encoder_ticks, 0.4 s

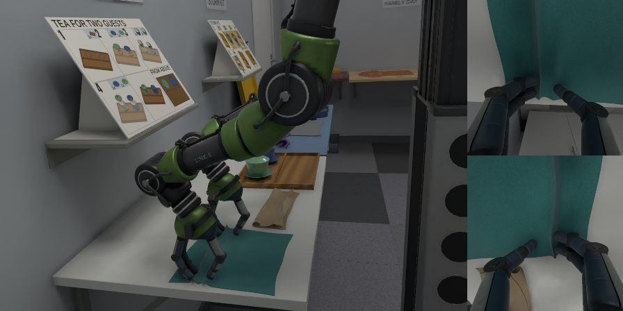R joints -24 11 55 17 -102 25, 377 -53 17, 0 0 -100, 100 -5 0, 26, tips 0 -21 145, 12 22 146, -12 22 146. L joints -12 7 60 6 -106 8, 386 146 17, 0 0 -100, -100 5 0, 25, tips 0 22 145, 12 -19 146, -12 -20 146. Torso joints 837. Base. Camera 91 865 511, 26 -92 -29, -97 -25 -7
1774,2170,2671,2246,892,2332,26,0,-21,145,12,22,146,-12,22,146,1915,2128,2727,2116,842,2145,25,0,22,145,12,-19,146,-12,-20,146,837,0,0,2048

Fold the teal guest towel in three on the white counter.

1775,2171,2665,2246,896,2331,12,0,-13,146,12,15,147,-12,15,146,1915,2128,2725,2115,846,2144,13,0,16,145,12,-13,146,-12,-15,146,836,0,0,2048
